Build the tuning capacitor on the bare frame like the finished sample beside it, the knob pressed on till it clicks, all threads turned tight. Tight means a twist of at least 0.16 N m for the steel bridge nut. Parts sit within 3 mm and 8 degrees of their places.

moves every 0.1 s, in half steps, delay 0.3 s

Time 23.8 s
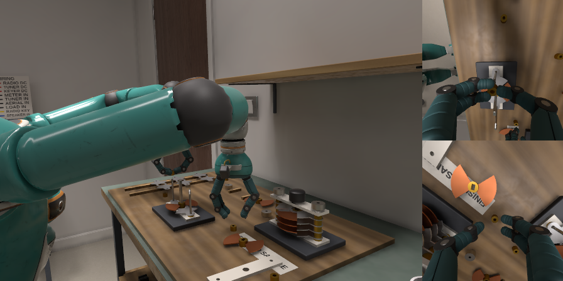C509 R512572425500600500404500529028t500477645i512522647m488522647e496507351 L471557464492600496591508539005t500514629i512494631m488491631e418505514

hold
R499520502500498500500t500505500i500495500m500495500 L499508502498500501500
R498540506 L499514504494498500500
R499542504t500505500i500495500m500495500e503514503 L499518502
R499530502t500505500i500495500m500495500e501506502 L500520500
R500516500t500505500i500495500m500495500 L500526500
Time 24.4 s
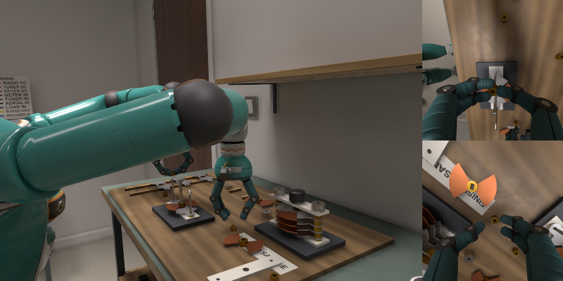C509 R512575425500600500404500528024t500479645i512520647m488520647e496508352 L471558464492600495591509540005t500514629i512494631m488491631e418506515

R500508500t500505500i500495500m500495500 L500534500
Rt500505500i500495500m500495500 L500542500
Rt500505500i500495500m500495500 L500544500
Rt500501500i500495500m500495500 L500544500
Rt500502499i500498499m500498499 L500540500
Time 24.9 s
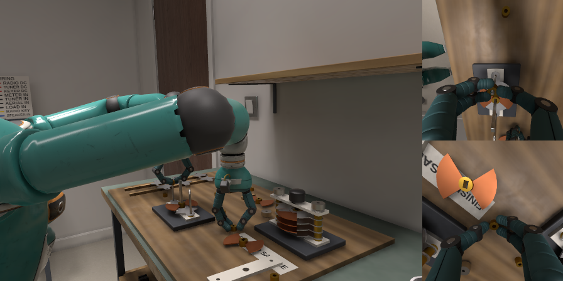C509 R512581426500600500404500528010t500486645i512513647m488513647e497510353 L471565464492599493591510540005t500514629i512494631m488491631e418510516

Rt500506497i500496498m500496498 L500528500
Rt500510496i500495497m500495497 L498520499
L500510500
Ri500494497m500494497
hold
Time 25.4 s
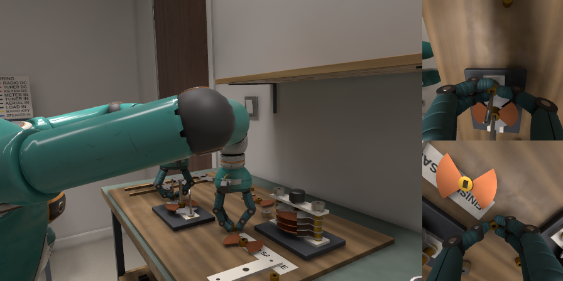C509 R512581426500600500404500528005t500488645i512511647m488510647e497510353 L471575464492599494591510540005t500514629i512494631m488491631e419515517

hold
R500490500 L500502500t500498499i500502499m500503498
R498476501 L500500500t500501500i500501500m500501500
R490454506 L500490500t500502500i500498500m500498500
R479434509 L500474500t500503500i500497500m500497500
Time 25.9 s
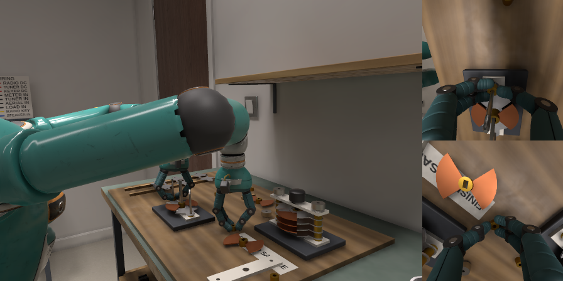C509 R512580426500600500404500528004t500489645i512511646m488510646e497510353 L471576464492599494591510540005t500514629i512494631m488491631e419516517

R458424517501500502500 L500450500t500503500i500495500m500495500
R441424525e488458513 L499430502t500507500i500487500m500491500
R429430530501500502500 L500430508t500514500i500481500m500484500
R424438532 L499442518t500511500i500483500
R429458530499500504500 L499466546502498501500t500506500
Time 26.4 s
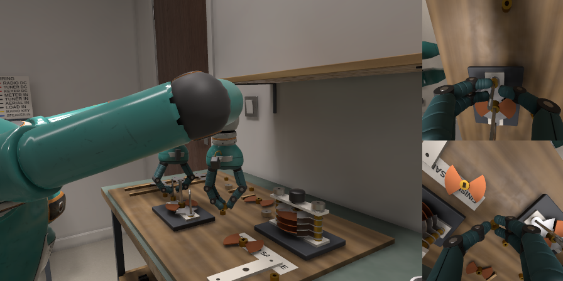C509 R505565428499600501404499528004t500489645i512511646m488510646e495505353 L471569464492599493591510540012t500518630i512491631m488487631e419513517

R438472526 L499482575502498499500i500495499
R457492519 L498502595503498497500
R476506512501500502500 L497514605503496497500
R491510504 L499524606503496497500
L500528604503496497500
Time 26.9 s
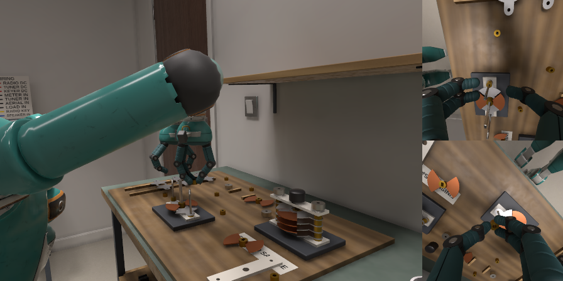C509 R487553436498600500404498528004t500489645i512511646m488510646e493496359 L471558476493600494591509541040t500529630i512472631m488473631e414507520

L498530603505496497500e463512527
L498530603505496497500e464508523
Re496492499 L498532603504496495500
L499534599504496495500
L499532591503496497500
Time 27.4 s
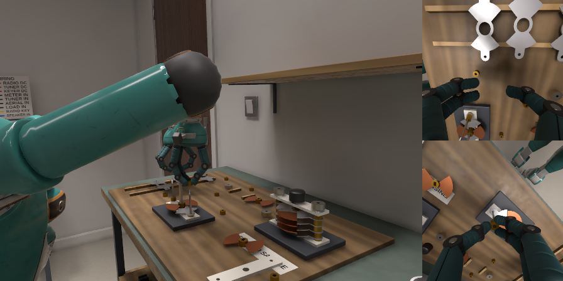C509 R485554437497600501404497528004t500489645i512511646m488510646e493497361 L471564505496600497589505545040t500529630i512472630m488472631e402511529

L499526577503498497500
L499520556502498499500
L500512535502498499500
L500506515
L499502504
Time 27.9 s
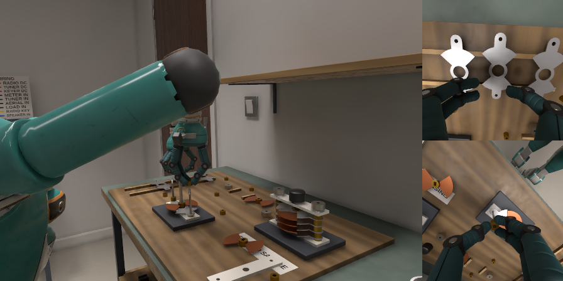C509 R485554437497600501404497528004t500489645i512511646m488510646e492496360 L470573530500600499588501547040t500529630i512472630m488472631e396516533

hold
hold
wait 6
R499508504 L501508502
R498514506498500499500 L501516502
R499518504 L501526502
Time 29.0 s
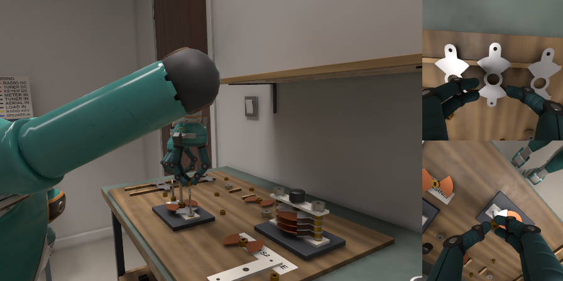C509 R485554437497600501404497528004t500489645i512511646m488510646e492496361 L470574533500600500588500548040t500529630i512472630m488472631e395517534

R501520502 L500528500
R500528500 L500526500
R500534500 L500520500
R500540500 L500514500
R500544500 L500508500
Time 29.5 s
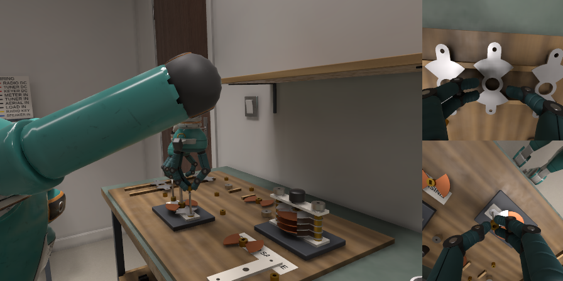C509 R485558438497600500404497528004t500489645i512511646m488510646e493497362 L470579533500600500588500548040t500529630i512472630m488472631e395519534

R501544498 L500504500
R500540500
R500530500501500498500
R500520500e500500500
R498510499
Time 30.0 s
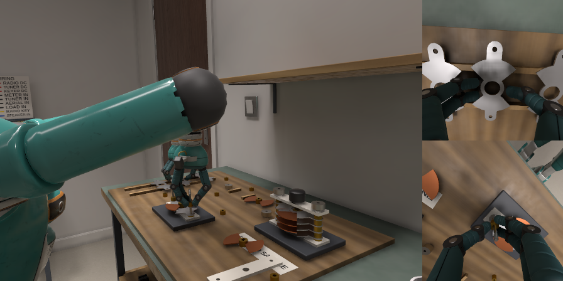C509 R485570438497600500404497528004t500489645i512511646m488510646e495503362 L471582533500600500588500548040t500529630i512472630m488472631e395520534

R500502500
hold
hold
R500502500t500506498i500495499m500495499 Lt500493499i500504500m500505499
Rt500502499i500498499m500498499 Lt500492499i500505500m500506499
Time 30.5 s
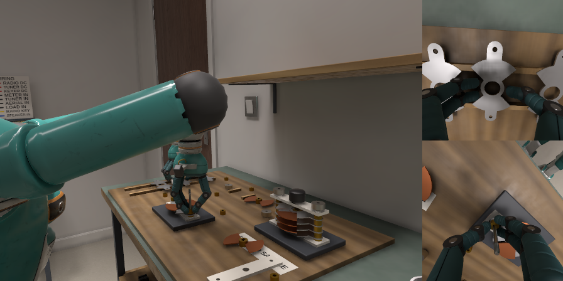C509 R485573438498600500404498528004t500489645i512511646m488510646e495504363 L471582533500600500588500548040t500529630i512472630m488472631e395520534

R500492500t500499500i500501500m500501500 Lt500494500
R500476500t500498500i500502500m500502500 Li500505500m500505500
R500452500t500497500i500503500m500503500 Lt500504500i500505500m500500501
R501432498500502500500t500496500i500504500m500504500 Lt500504500i500502500m500499500
R504422493500510500500t500490500i500509500m500510500 Lt500501499i500500499m500501499
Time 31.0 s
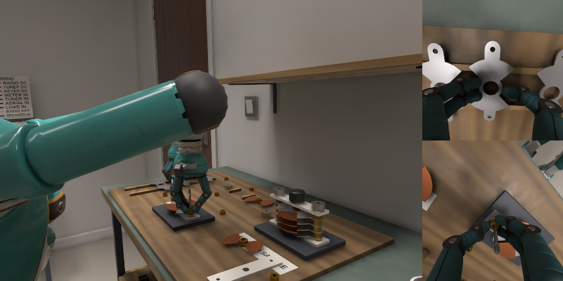C509 R485572438498600500404498528007t500488645i512512646m488512647e495504363 L471582533500600500588500548029t500523629i512476630m488477630e395520534

R508424486500520500500e487462482 L500500500t500496499i500502499m500504499
R516442471499534502500e488468470 L500490500
R525464457499548502500i500503500m500503500 L501478496
R535482441500560500500 L502468480t500496499i500503499m500503499
R541490430498568499500i500501500 L505462460m500504499
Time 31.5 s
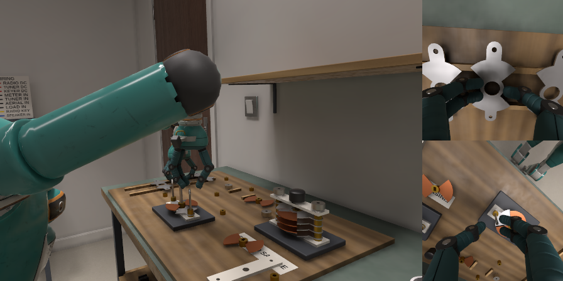C509 R486554435498600501408498538025t500478646i512520647m488521647e493496360 L471581533500600500588500548028t500524629i512479630m488479630e395520534

R544502425498572499500e489498430 L506458435
R544510425498574499500e487500430 L510456413500502500500e516472486
R544514427498576499500e486506432 L511454403
R544518427498576499500e487510438 L510456399501500498500
R544522427498574499500e485512442 L510460399
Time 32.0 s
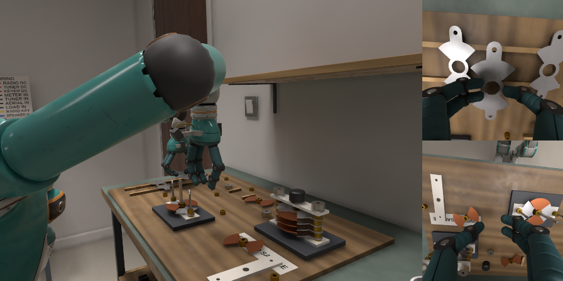C509 R497551418499600501446498584028t500477645i512522647m488523647e490494344 L472572522500600500588500548028t500524630i512479630m488479631e396516533

R543522429500574500500e484514446 L510460399
R543526431500574500500e483514449 L510464399
R543528431498574499500 L511466397500500500500
R543528431498574501500 L511466395
R543532431499574502500 L511470395
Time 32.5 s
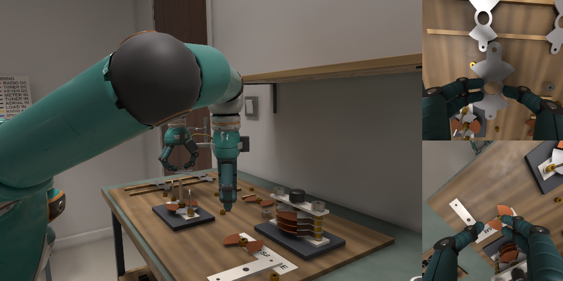C509 R509556399500600501513499599028t500477645i512522647m488523647e486497327 L474561495501600501588499548028t500524630i512479630m488479631e404509527

R540534432500572500500 L511476395
R537534436498568499500 L511482395
R532534447498558499500 L511492403501500498500
R524532459500548500500 L509504417
R516526473500532500500 L505516447
